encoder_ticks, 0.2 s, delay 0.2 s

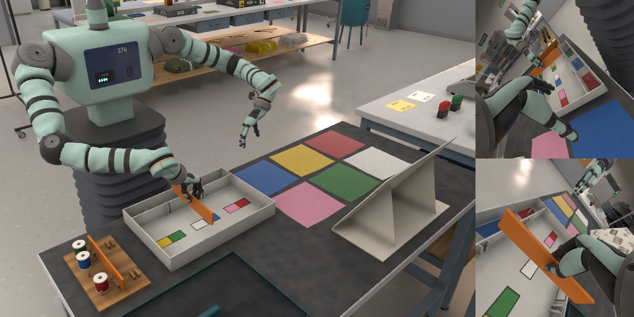R joints 52 21 -56 71 99 -69 -28, 463 18 119, 0 0 -100, 0 100 0, 0, tips 13 34 104, 17 46 105, 4 46 105. L joints 12 64 -14 101 123 -87 -37, 381 338 190, 0 0 -100, -22 98 0, 81, tips 13 10 103, 18 -89 104, 3 -89 105. Torso joints 377. Base. Camera 1342 -539 856, -66 56 -50, 65 76 0
2641,2290,1411,2854,3170,1261,1734,0,13,34,104,17,46,105,4,46,105,2190,2779,1886,3194,3442,1060,1630,81,13,10,103,18,-89,104,3,-89,105,377,0,0,2048

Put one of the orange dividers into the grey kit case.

2687,2181,1398,2749,3137,1287,1744,0,17,62,89,16,27,95,4,36,100,2189,2779,1886,3195,3442,1060,1630,81,13,10,103,18,-89,104,3,-89,105,377,0,0,2048
